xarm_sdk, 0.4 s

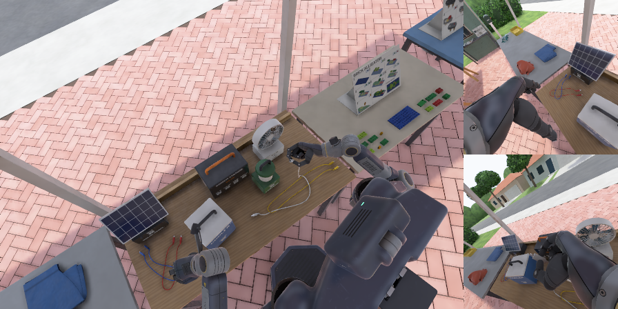R 394 -186 466, 16 90 -41, 98 -19 -5, 1, tips 18 35 106, 21 56 108, 6 46 62, -11 43 56, -22 42 51. L 407 352 500, 21 -15 -96, -43 -90 5, 96, tips 15 12 123, 21 -106 124, 4 -106 125, -13 -107 122, -28 -104 102. Base. Camera 144 246 1426, 42 -27 -87, -71 -70 -13
right.set_servo_cartesian([394.3, -186.3, 465.6, -172.5, -65.5, 71.9])
right.set_gripper_position(5)
right.move_thumb(18.1, 35.1, 105.6)
right.move_index(20.7, 55.8, 107.8)
right.move_middle(6.3, 45.6, 62.3)
right.move_ring(-10.6, 43.4, 55.6)
right.move_little(-22.1, 41.9, 50.7)
left.set_servo_cartesian([407.1, 352.0, 499.9, 177.3, -15.0, -25.0])
left.set_gripper_position(850)
left.move_thumb(15.0, 12.0, 123.1)
left.move_index(21.1, -105.6, 124.2)
left.move_middle(4.0, -106.2, 125.3)
left.move_ring(-12.6, -106.9, 121.5)
left.move_little(-28.2, -104.4, 102.2)
base.move(0.0, 0.0, 0.0)

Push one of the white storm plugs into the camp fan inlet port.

right.set_servo_cartesian([385.1, -207.6, 533.4, -177.6, -72.1, 75.3])
right.set_gripper_position(0)
right.move_thumb(20.8, 46.1, 100.7)
right.move_index(20.1, 45.7, 101.7)
right.move_middle(6.3, 45.6, 62.2)
right.move_ring(-10.8, 43.7, 55.2)
right.move_little(-21.5, 41.2, 50.8)
left.set_servo_cartesian([407.1, 351.7, 499.7, 177.3, -14.9, -25.0])
base.move(0.1, -0.1, 0.0)
